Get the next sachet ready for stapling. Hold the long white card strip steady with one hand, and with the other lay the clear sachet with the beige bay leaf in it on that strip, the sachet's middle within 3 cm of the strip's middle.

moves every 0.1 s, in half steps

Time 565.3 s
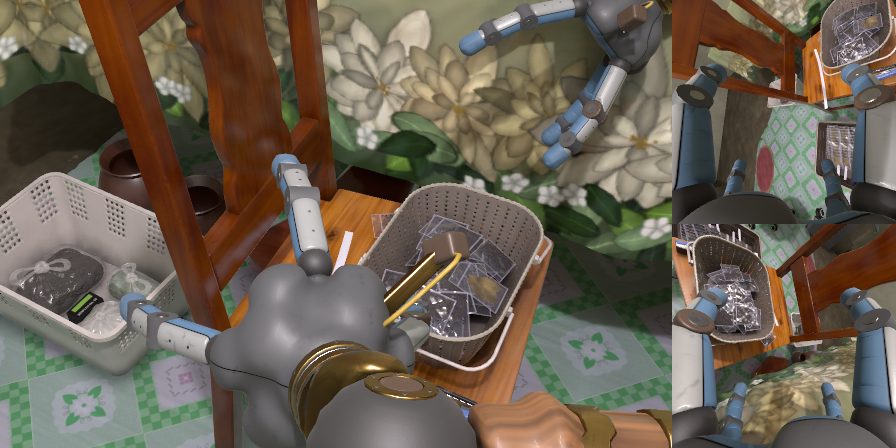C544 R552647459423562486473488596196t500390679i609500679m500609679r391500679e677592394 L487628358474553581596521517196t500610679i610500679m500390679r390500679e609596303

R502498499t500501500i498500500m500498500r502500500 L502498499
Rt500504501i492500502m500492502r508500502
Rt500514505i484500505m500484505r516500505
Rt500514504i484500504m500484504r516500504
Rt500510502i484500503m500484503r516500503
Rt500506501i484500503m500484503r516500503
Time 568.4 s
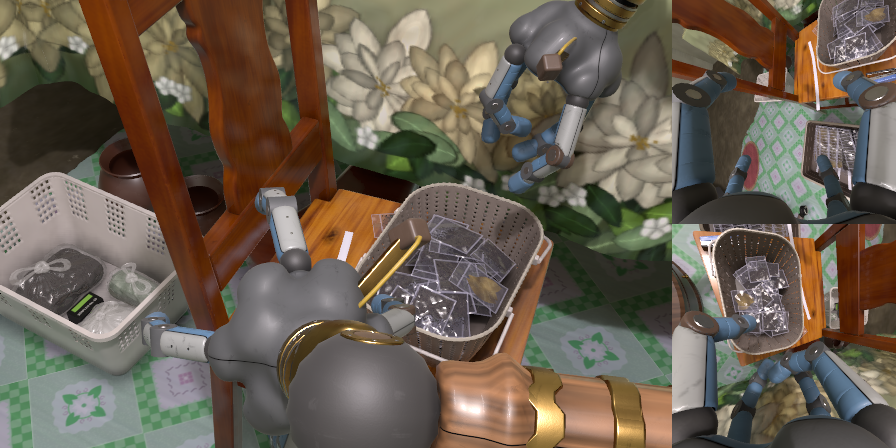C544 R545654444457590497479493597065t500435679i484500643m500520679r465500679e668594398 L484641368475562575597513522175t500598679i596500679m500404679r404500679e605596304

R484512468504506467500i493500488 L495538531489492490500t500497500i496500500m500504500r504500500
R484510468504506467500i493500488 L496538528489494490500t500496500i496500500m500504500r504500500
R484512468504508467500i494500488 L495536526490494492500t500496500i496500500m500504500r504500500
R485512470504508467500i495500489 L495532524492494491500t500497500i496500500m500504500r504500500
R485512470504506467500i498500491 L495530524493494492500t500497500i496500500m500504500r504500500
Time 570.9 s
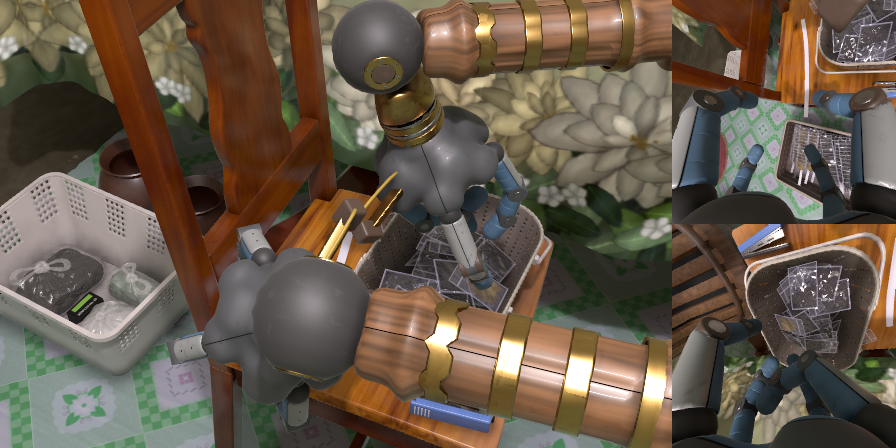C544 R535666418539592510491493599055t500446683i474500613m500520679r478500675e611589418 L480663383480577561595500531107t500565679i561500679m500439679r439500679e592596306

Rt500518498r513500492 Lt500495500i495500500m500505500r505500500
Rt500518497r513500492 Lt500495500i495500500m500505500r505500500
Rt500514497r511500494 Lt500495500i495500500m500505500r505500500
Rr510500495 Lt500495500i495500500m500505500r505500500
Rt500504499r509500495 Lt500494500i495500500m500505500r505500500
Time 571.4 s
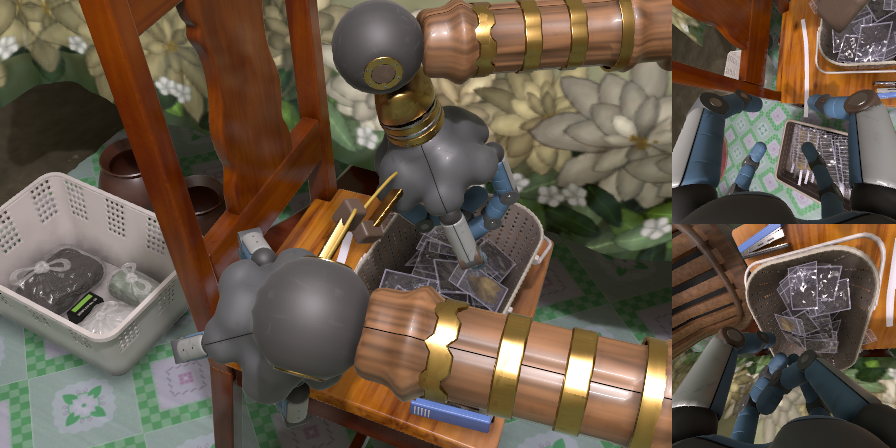C544 R535666418539592510491493599029t500471679i474500613m500520679r497500665e611589418 L480663383480577561595500531091t500557679i554500679m500446679r446500679e592596306

Rr509500494 Lt500494500i495500500m500505500r505500500
Rr509500494 Lt500494500i495500500m500505500r505500500
Rr509500494 Lt500494500i495500500m500505500r505500500
Rt500502499r508500494 Lt500494500i495500500m500505500r505500500
Rt500504497r508500494 Lt500494500i495500500m500505500r505500500
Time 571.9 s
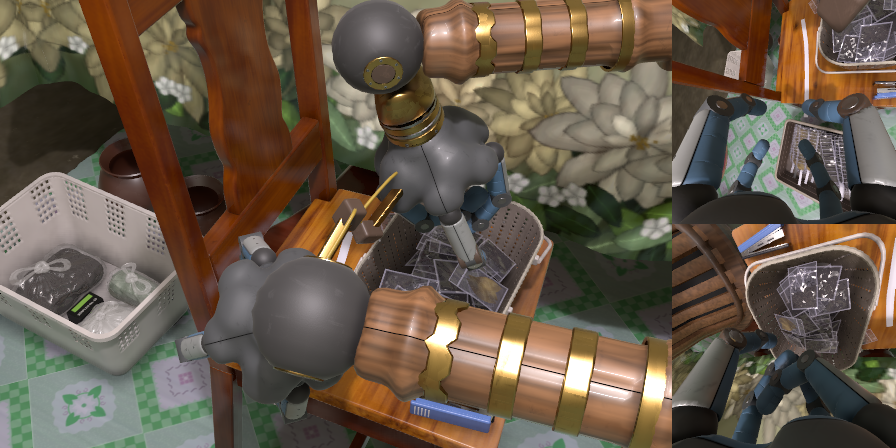C544 R535666418539592510491493599027t500473679i474500613m500520679r510500656e611589418 L480663383480577561595500531074t500547679i546500679m500454679r454500679e592596306

Lt500494500i495500500m500505500r505500500
Rt500503498 Lt500494500i495500500m500505500r505500500
Rt500501499 Lt500495500i495500500m500505500r505500500
Lt500495500i495500500m500505500r505500500
Lt500495500i495500500m500505500r505500500
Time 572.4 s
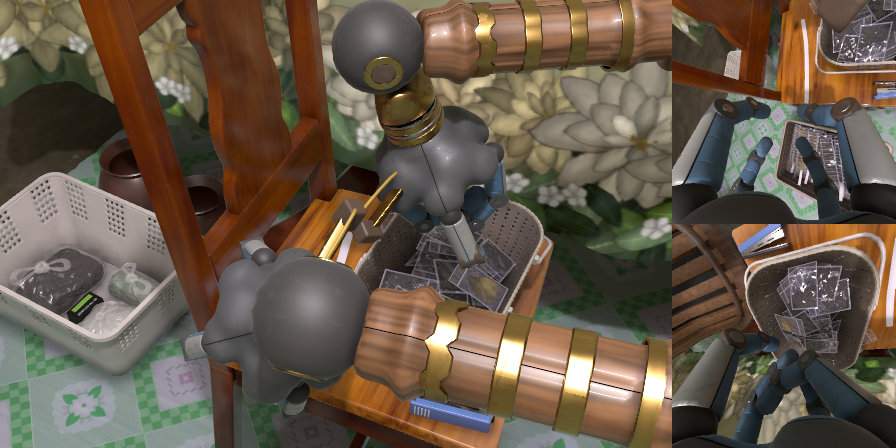C544 R535666418539592510491493599023t500477675i475500613m500520679r514500653e611589418 L480663383480577561595500531057t500538679i539500679m500461679r461500679e592596306

Lt500495500i495500500m500505500r505500500
Lt500495500i495500500m500505500r505500500
Lt500495500i494500500m500506500r506500500
Lt500495500i494500500m500506500r506500500
Lt500495500i494500500m500506500r506500500
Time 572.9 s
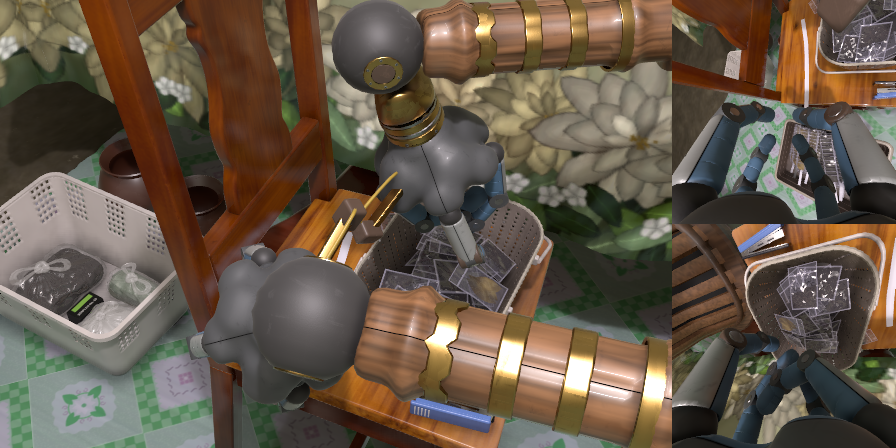C544 R535666418539592510491493599023t500477675i475500613m500520679r514500653e611589418 L480663383480577561595500531041t500530679i530500679m500470679r470500679e592596306

Lt500495500i494500500m500506500r506500500
Lt500495500i494500500m500506500r506500500
Lt500495500i494500500m500506500r506500500
Lt500494500i494500500m500506500r506500500
Lt500494499i494500499m500506499r506500499
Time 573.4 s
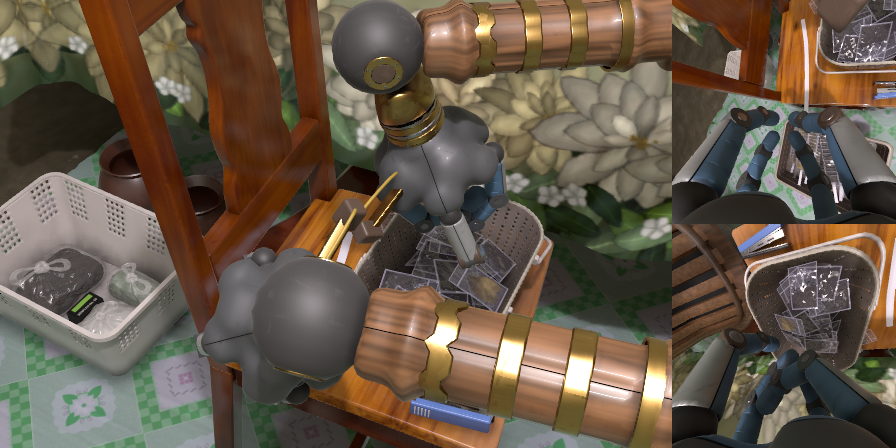C544 R535666418539592510491493599023t500477675i475500613m500520679r514500653e611589418 L480663383480577561595500531024t500522679i522500680m500478680r478500680e592596306

Lt500494499i494500499m500506499r506500499
Lt500495500i494500500m500506500r506500500
Lt500496500i495500500m500505500r505500500
Lt500496501i495500500m500505500r505500500
Lt500495500i494500499m500506499r506500499
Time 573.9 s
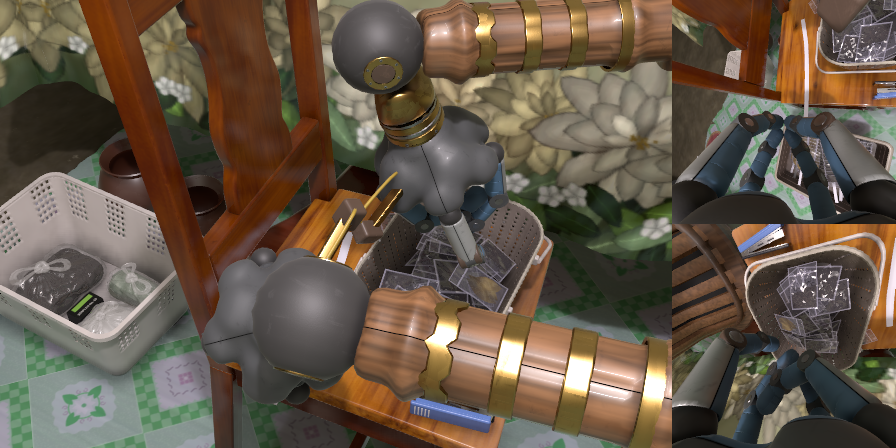C544 R535666418539592510491493599023t500477675i475500613m500520679r514500653e611589418 L480663383480577561595500531008t500514679i514500679m500486679r486500679e592596306

Lt500495500i494500500m500506500r506500500
R500502500 Lt500494499i494500499m500506499r506500499
R500518500 Lt500496498i495500497m500505497r505500497
R500534500 Lt500493496i491500495m500509495r509500495
R501542502 Lt500493497
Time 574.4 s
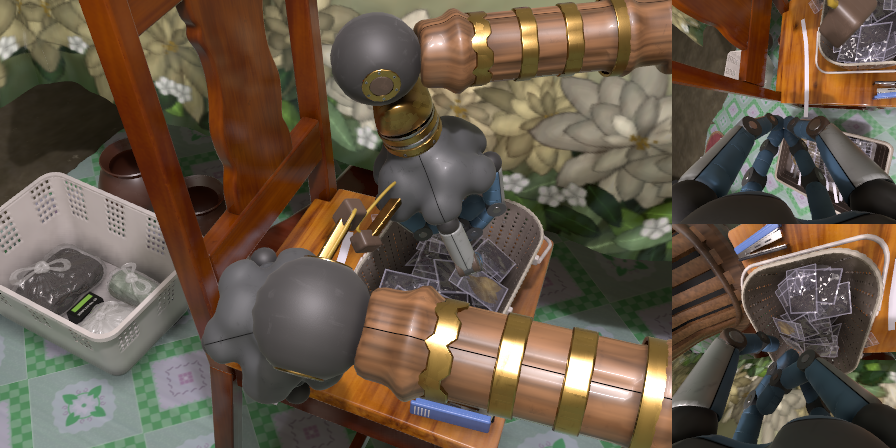C544 R534670418539592510491493599023t500477675i475500613m500520679r514500653e610588418 L480663383480577561595500531003t500511680i511500680m500489680r489500680e592596306

R501542502 Lt500494497m500508496
R500536500 Li492500496r508500496
R500528500499500503500
R501514502
hold
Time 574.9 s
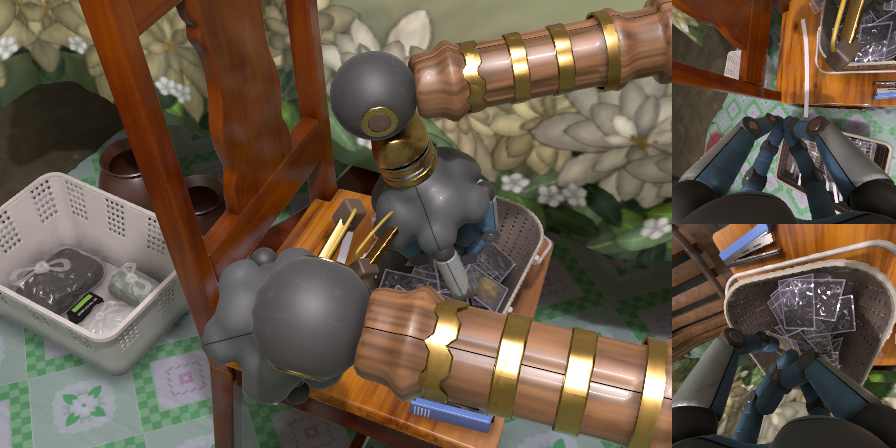C544 R534679418538592510491493599023t500477675i475500613m500520679r514500653e608587418 L480663383480577561595500531002t500510680i511500680m500489680r489500680e592596306

Lt500495497i493500496m499508496r507500496
hold
R502500499
R503508498502498499500 Li493499496m500507496
R504514495503496501500
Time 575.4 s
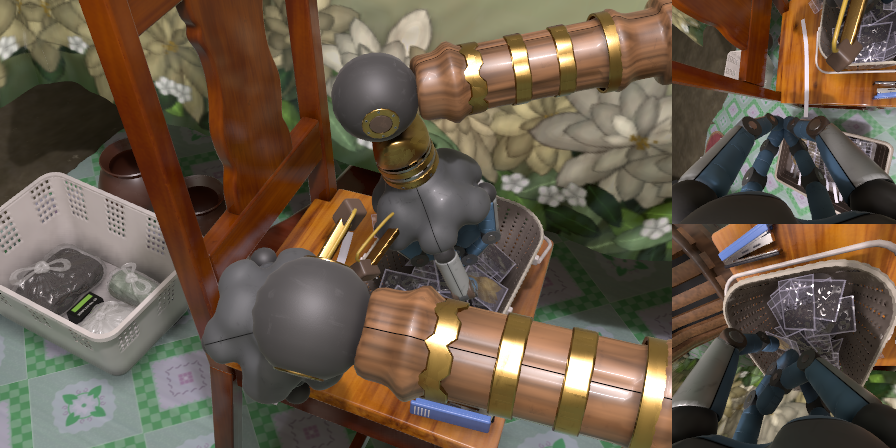C544 R534680418539592510491493599023t500477675i475500613m500520679r514500653e607587418 L480663383480577561595500531003t500511680i511500680m500489680r489500680e592596306

R504514495503496501500
R505512497503498501500
R503510498
R502508499 Lt500496497
R498506501 Li494500496r506499496
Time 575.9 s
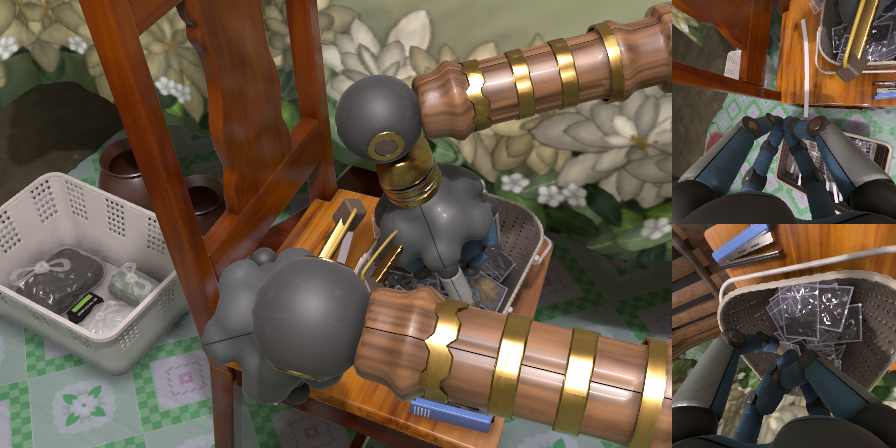C544 R535684418538592513489491599023t500477675i475500613m500520679r514500653e607587418 L480663383480577561595500531003t500511679i511499680m500488680r489500680e592596306

R498506501 Lm499507496
R503504498 Li494500497r506500497
R507502496503502501500
R509502495503504501500 Lm500506497
R509504495502504499500
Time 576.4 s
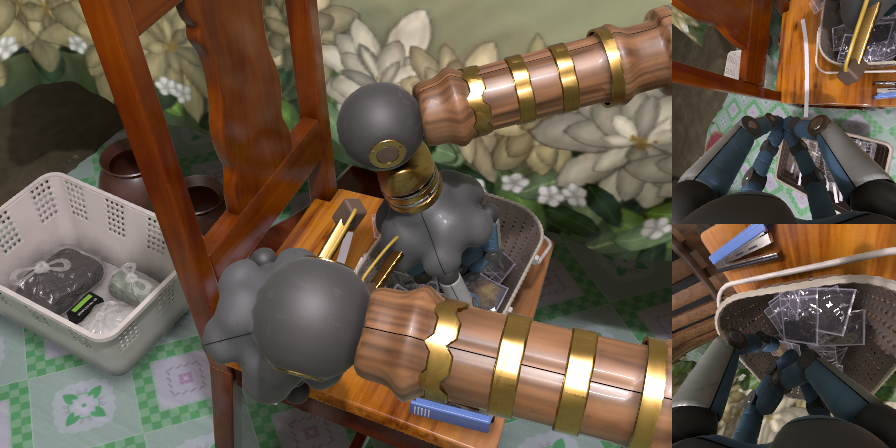C544 R535685417538592513490490599023t500477675i475500613m500520679r514500653e607587417 L480663383480576561595500531003t500511679i511500680m500489680r488500680e592596306

hold
R504500500
R503498501
hold
Li494499497
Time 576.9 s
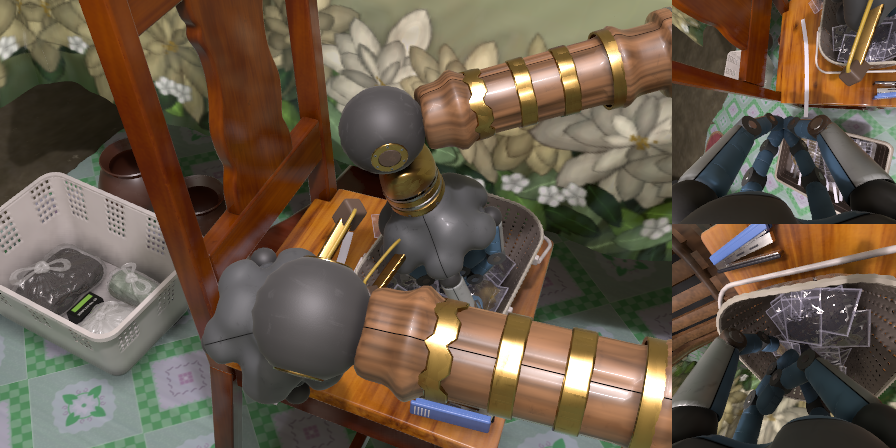C544 R536685417539591513491489599023t500477675i475500613m500520679r514500653e607587417 L480663383480577561595500531003t500511679i511500680m500489680r488500680e592596306

R502500499501502502500 Lt500496498r506500497
R503502498503506501500
R506502499503510501500
R506502499503512501500 Lr505500497
R506504499505514501500 Li495500497
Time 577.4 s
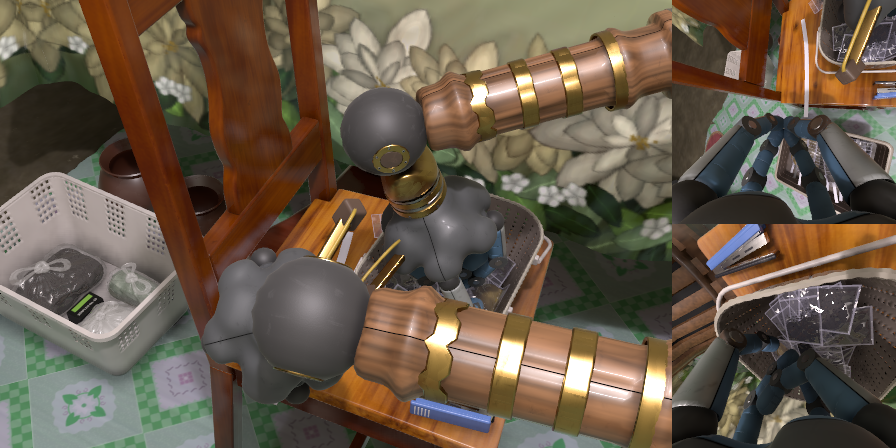C544 R537686416539591513498487599023t500477675i475500613m500520679r514500653e607588417 L480663383480576561595500531003t500511679i511500680m500489680r488500680e592596306

R503504498512512500500 Lm500505497
R501504497515508498500
R499502498518508499500
R499502498518508499500 Lm500505497
hold
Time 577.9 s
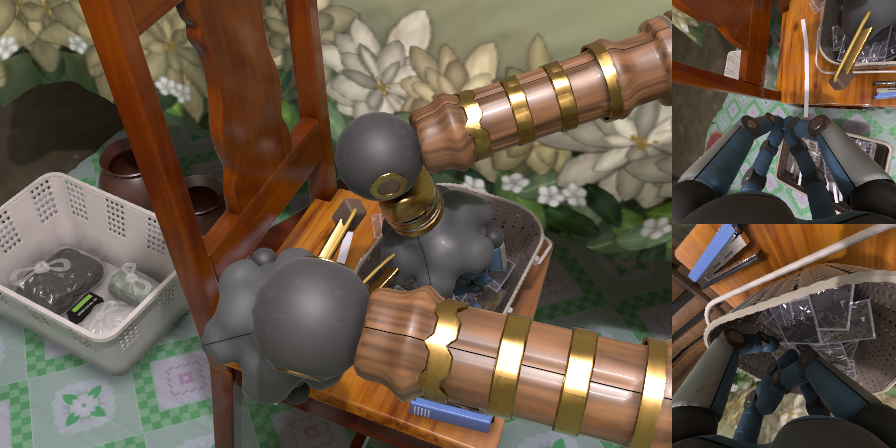C544 R537687416542588522507473596022t500478675i475500613m500519679r514500653e603586415 L480663383480577561595500531003t500511679i512500679m500488679r488500680e592596306

Rt500502497
hold
hold
Rt500500498
hold
Rt500500498 Li495499497
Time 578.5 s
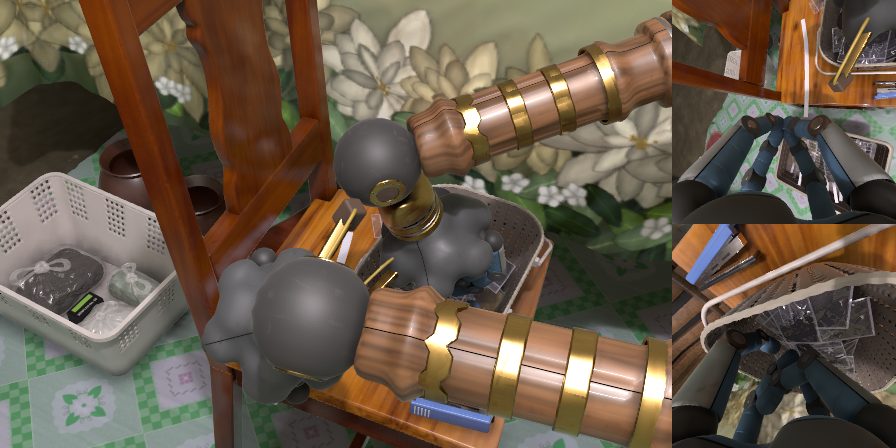C544 R537687416542588522507472596021t500479671i475500613m500519679r514500653e603586415 L480663383480576561595500531003t500511679i512500679m500488679r488500679e592596306

Rt500501498 Lt500497498
Rt500502498
Rt500502497
R502496503493494500500t500502497 Lt500497498m500505497
R502494503487490501500t500502497 Li495500497
R502494503483490503500t500502498 Lt500500499i500499500m500501500r501500500
R502496503482490501500 Lt500498500i498500500m500502500r502500500
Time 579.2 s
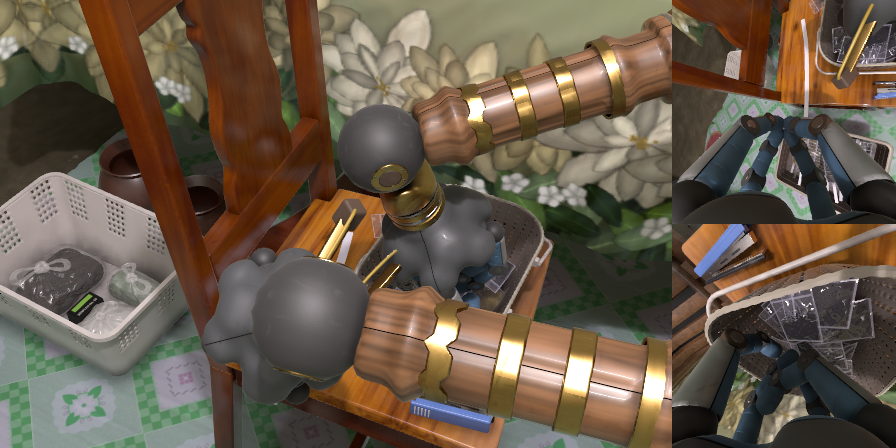C544 R537687416540590517502481598017t500483666i475500613m500520679r514500653e606587416 L480663383480576561595500531005t500512679i512500679m500488679r488500680e592596306

R500494504484490500500 Lt500498500
R500494504487490501500 Lm500504499
R499494505491492501500 Lt500500498i498499498m500502497r502500497
R496494505496494500500 Lt500498497i496499496m500505496r505500496
R493494504497492499500t500500501
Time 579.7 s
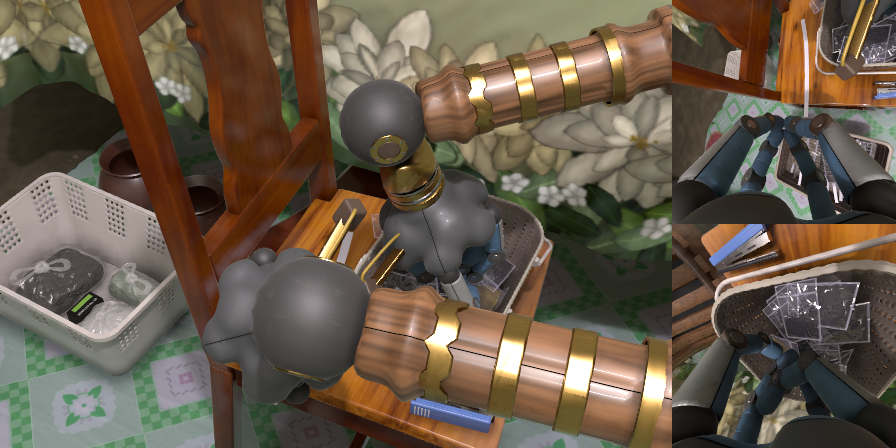C544 R536685417538592511493491599016t500484665i475500613m500520679r514500653e607588417 L480663383480576561595500531005t500512678i512500679m500488679r488500679e592596306

R492494507497492499500
R492494507497494499500t500499501 Li496499498
R494494506498494501500t500499501
Rt500499501
Rt500499501
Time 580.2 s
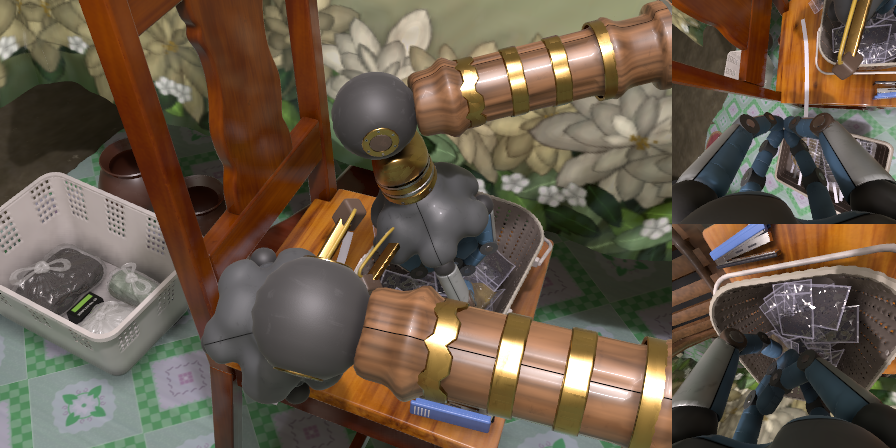C544 R534684419538592511488493599017t500483667i475500613m500520679r514500653e606587418 L480663383480577561595500531004t500512678i512500679m500488679r488500679e592596306

Rt500499502
hold
Rt500499502
Rt500499502
Rt500499502
Rt500501500
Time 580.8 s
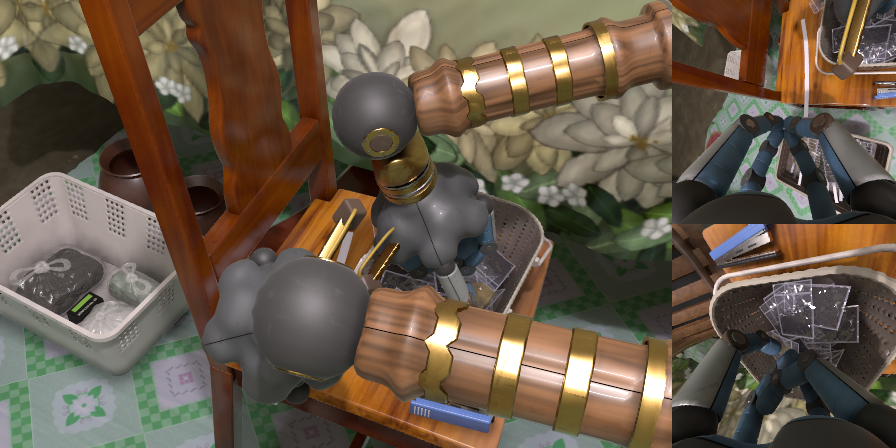C544 R534684419538592511488493599019t500481671i475500613m500520679r514500653e606587418 L480663383480577561595500531004t500512678i512500679m500488679r488500679e592596306

Rt500501498
Rt500500499
Rt500499499
Rt500500498
Rt500501498
Rt500502498 Lt500497499
Rt500502497
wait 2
R500498500
R498496501497500499500
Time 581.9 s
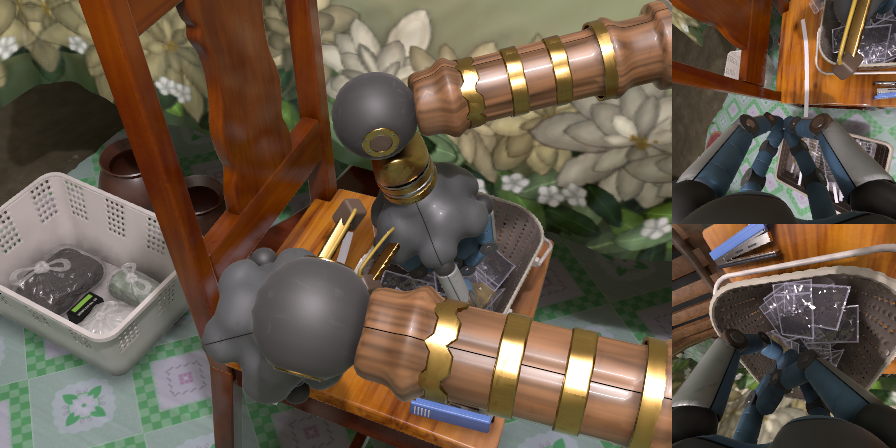C544 R534684419538592511488493599016t500484665i475500613m500520679r514500653e606587418 L480663383480577561595500531004t500512678i512500679m500488679r488500679e592596306

R497496502497498499500
R495494503t500500501
R498482501
R500470500
R503460501t500499501
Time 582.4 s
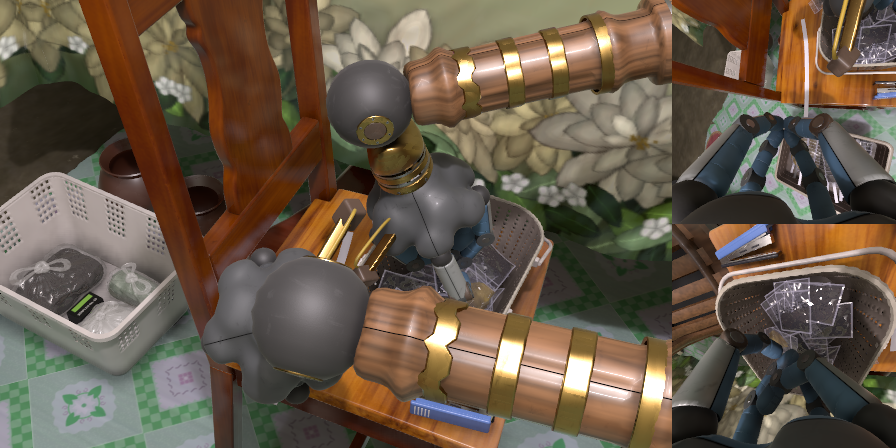C544 R533681419538592510487494599016t500484666i475500613m500520679r514500653e606587418 L480663383480576561595500531004t500512678i512500679m500488679r488500679e592596306

R503454501t500499501
R503458501t500499501
R502466499t500500501
R502474499t500499502
R503480501
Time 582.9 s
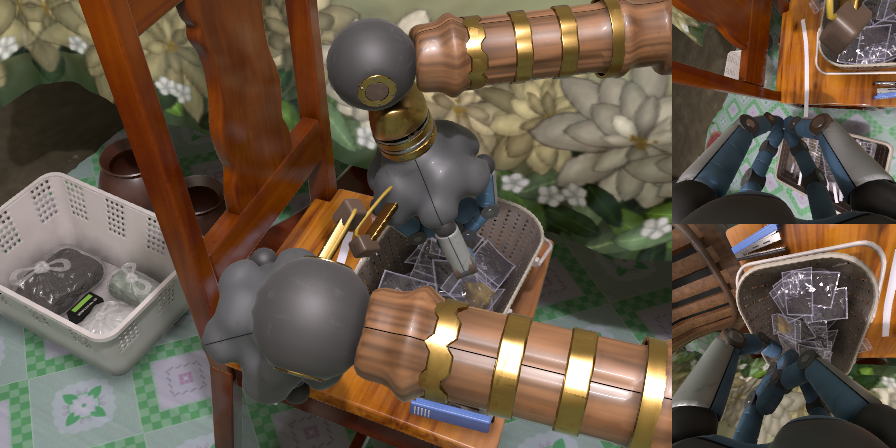C544 R533670419538592510487494599017t500483668i475500613m500520679r514500653e609588418 L480663383480576561595500531004t500512678i512500679m500488679r488500679e592596306

Rt500499502
R500496500t500499502
Rt500499502
Rt500500501
Rt500501498
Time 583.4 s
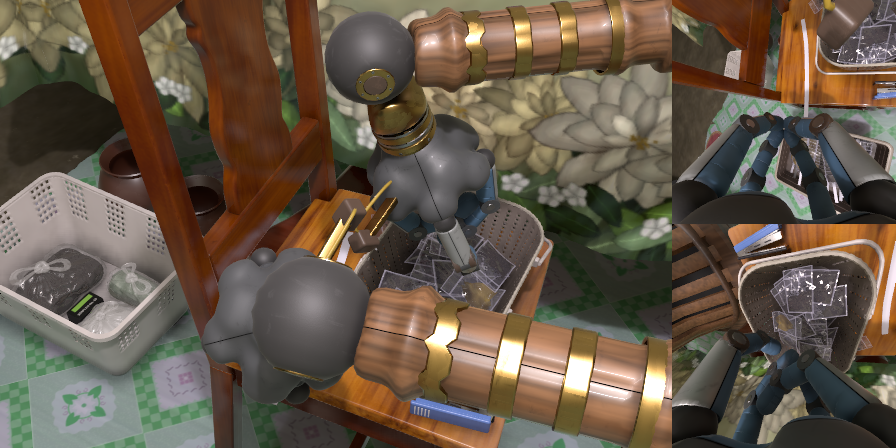C544 R533669419538592510487494599019t500481671i475500613m500520679r514500653e609588418 L480663383480577561595500531004t500512678i512500679m500488679r488500679e592596306

Rt500506496m500495499
Rt500490501m500493499
Rt500490502
Rt500473513m500493499
Rt500472511
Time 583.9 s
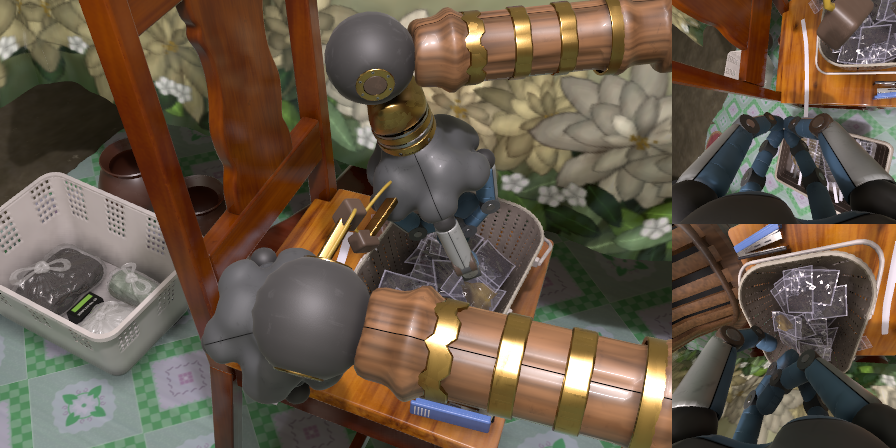C544 R533669419538592510487494599024t500469674i475500613m500512678r514500653e609588418 L480663383480577561595500531004t500512678i512500679m500488679r488500679e592596306

Rt500471509m500497500
Rt500469505m500499501
Rt500469502
Rt500468499
Rt500472496
